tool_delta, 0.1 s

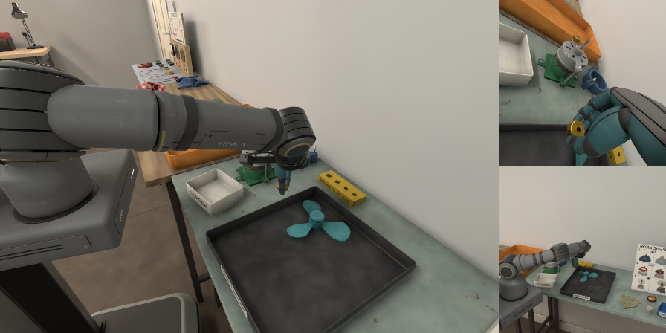R 67 362 465, 0 100 0, 19 0 98, 18, tips 12 22 104, 18 53 105, 3 51 105. Camera 467, -2 55 83, 100 3 0

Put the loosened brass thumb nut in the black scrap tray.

R482459512500500531484t500506498i499496498m501498499
